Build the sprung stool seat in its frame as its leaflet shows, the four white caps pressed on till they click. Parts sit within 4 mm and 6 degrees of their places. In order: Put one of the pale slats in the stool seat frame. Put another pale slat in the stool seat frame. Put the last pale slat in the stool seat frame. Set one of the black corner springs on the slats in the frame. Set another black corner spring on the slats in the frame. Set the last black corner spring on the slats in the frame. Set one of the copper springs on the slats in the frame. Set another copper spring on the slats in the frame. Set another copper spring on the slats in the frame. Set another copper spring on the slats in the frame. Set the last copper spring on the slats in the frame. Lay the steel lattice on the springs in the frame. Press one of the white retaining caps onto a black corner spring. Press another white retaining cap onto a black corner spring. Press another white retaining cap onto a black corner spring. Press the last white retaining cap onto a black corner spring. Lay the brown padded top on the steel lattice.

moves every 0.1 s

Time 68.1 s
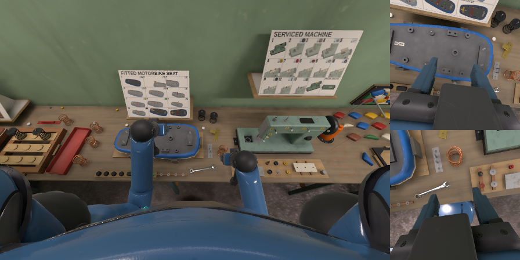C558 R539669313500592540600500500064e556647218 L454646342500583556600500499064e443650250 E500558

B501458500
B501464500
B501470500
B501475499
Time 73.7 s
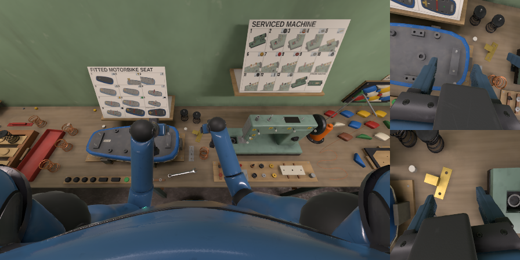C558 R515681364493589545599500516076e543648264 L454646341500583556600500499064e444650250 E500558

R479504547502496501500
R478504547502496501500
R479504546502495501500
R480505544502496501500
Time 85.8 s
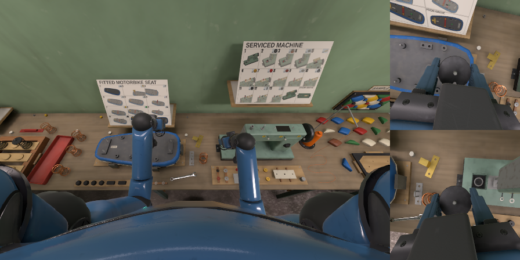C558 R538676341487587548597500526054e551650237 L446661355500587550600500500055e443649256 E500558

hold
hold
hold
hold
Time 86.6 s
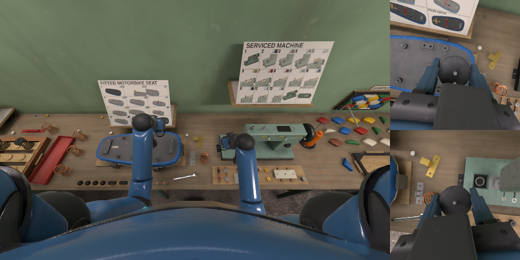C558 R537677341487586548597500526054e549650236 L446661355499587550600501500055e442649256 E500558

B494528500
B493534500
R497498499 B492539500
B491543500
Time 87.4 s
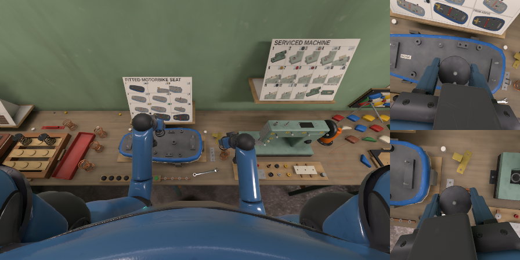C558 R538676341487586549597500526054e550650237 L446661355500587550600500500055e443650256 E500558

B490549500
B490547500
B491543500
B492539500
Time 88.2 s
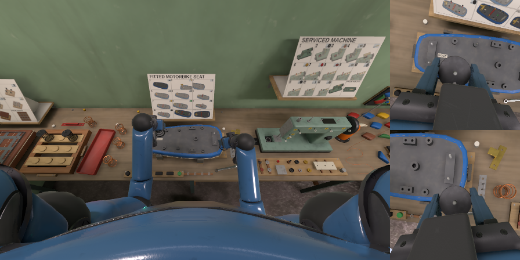C558 R538676341487586549597500526054e552650237 L447661355500587550600500500055e444650256 E500558

B498507500
B500503500
B500504500
B500508500
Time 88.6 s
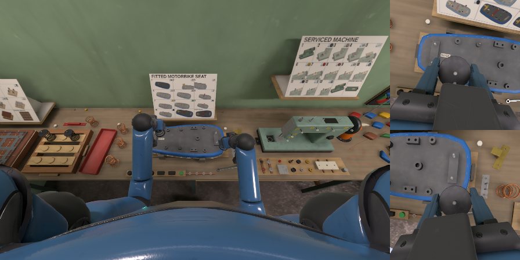C558 R538676341487586549597500526054e550650237 L446661355499587550600500500055e443650256 E500558

B500513500
B501517500
B501521501
B500525501
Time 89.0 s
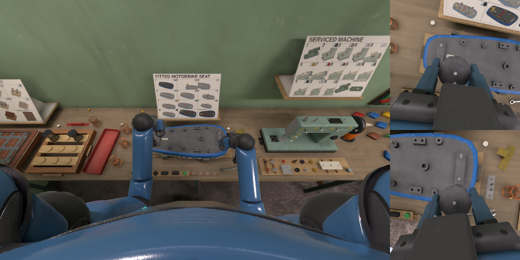C558 R538676341487586549597500526054e551650237 L446661355500587550600500500055e443650256 E500558

B500529500
B500532500
B501535500
B501538500
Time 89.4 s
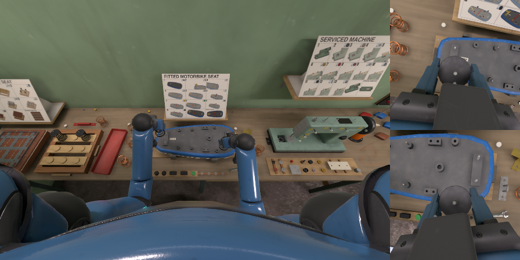C558 R538676341487586549597500526054e550650237 L446661355499587550600500500055e442650256 E500558

B501541500
B500545500
B500548500
B501550501
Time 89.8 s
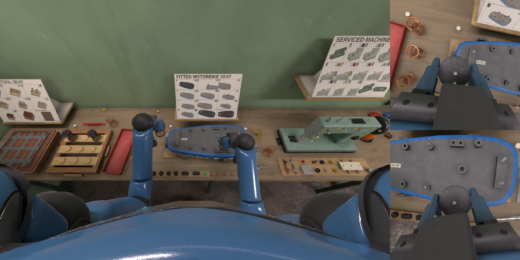C558 R538676341487587548597500526054e550650236 L446661355500587550600500500055e443649256 E500558

B501552501
B501554500
B501556500
B501558501
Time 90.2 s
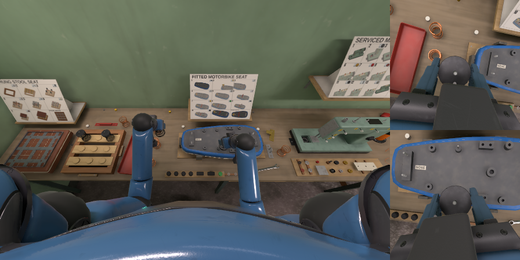C558 R538676341487586549597500526054e550650237 L446661355500587550600500500055e443650256 E500558

B500559501
B501560500
B501560500
B501561500
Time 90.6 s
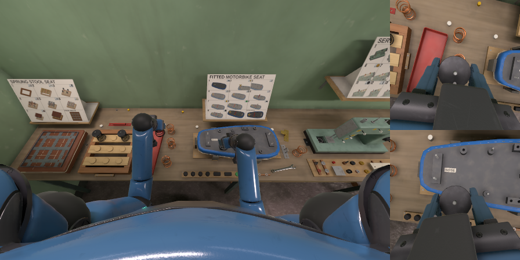C558 R538676341487586549597500526054e551650237 L446661355500587550600500500055e443650256 E500558

B501562500
B501562501
B500561501
B501560500
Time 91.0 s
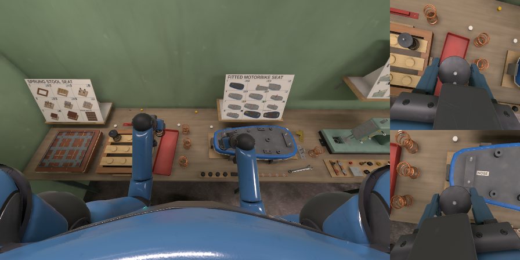C558 R538676341487587548597500526054e551650236 L446661355500587550600500500055e443649256 E500558

B501559500
B501558501
B501557501
B501556500
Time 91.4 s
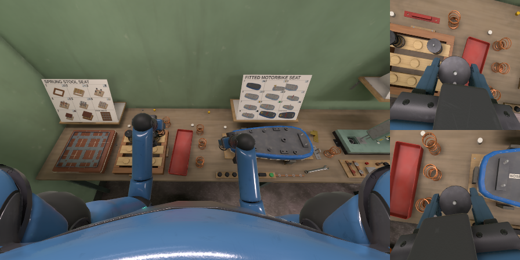C558 R538676341487586549597500526054e551650237 L446661355500587550600500500055e443650256 E500558

B500554500
B500551500
B501548500
B501546500
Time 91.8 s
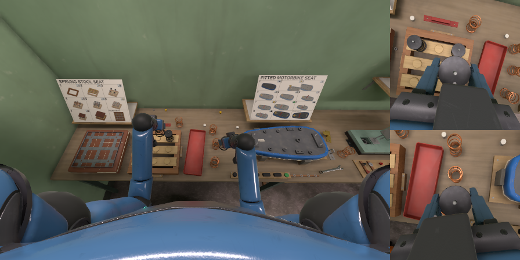C558 R538676341487586549597500526054e551650237 L447661355500587550600500500055e444650256 E500558

B501544501
B501541501
B501537500
B500534500
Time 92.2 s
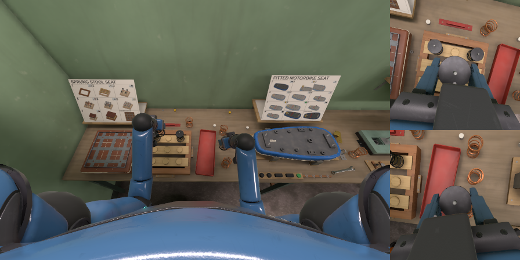C558 R538676341487587548597500526054e551650237 L447661355500587550600500500055e444649256 E500558

B500531500
B500527500
B500523500
B500519500
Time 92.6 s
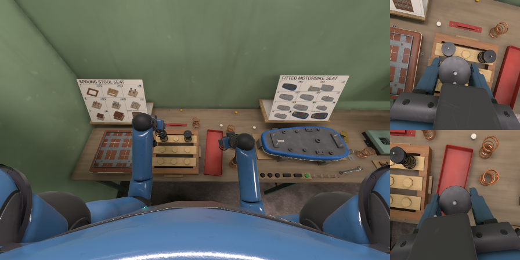C558 R538676341487586549597500526054e551650237 L447661355500587550600500500055e444650256 E500558

B501515500
B501511500
B500508500
hold
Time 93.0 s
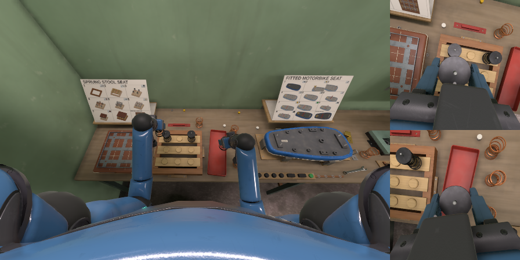C558 R538676341487587548597500526054e551650236 L447661355500587550600500500055e444649256 E500558

hold
hold
hold
hold
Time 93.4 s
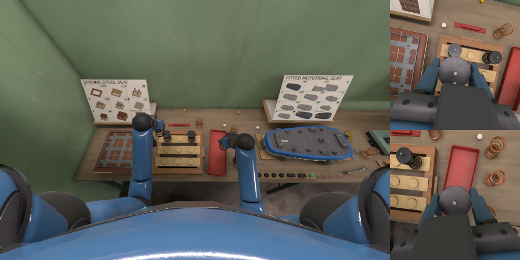C558 R538676341487586549597500526054e550650237 L446661355500587550600500500055e443650256 E500558

hold
hold
hold
hold
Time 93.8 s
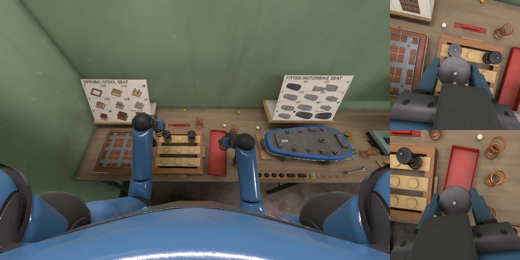C558 R538676341487587549597500526054e551650237 L446661355500587550600500500055e443650256 E500558

hold
R489506496
R476513493
R466518490
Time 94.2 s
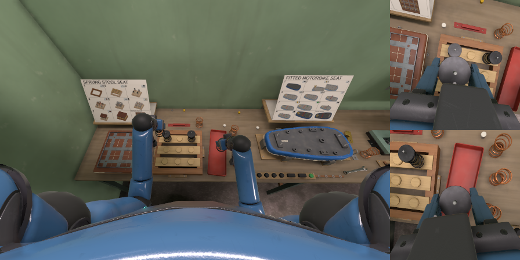C558 R533679340487587549597500526054e551650235 L446661355500587550600500500055e443649256 E500558

R460520488
R457521487
R456520487
R456520488
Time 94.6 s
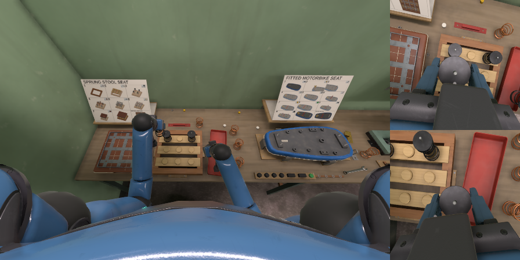C558 R514689334488587549597499525054e554650234 L446661355500587550600500500055e443650256 E500558

R456519488
R456519489
R458520490
R468519494
